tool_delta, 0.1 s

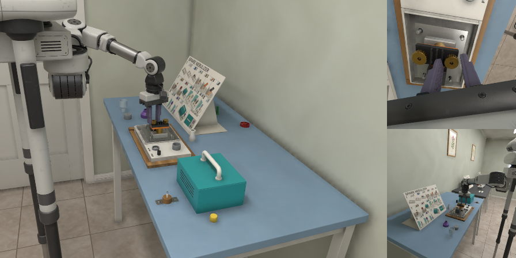R -126 542 1281, 0 100 0, -74 0 -68, 31. Base. Camera 1490, 3 41 91, 100 -7 0

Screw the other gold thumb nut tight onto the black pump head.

R500500500500500500469 B500500500
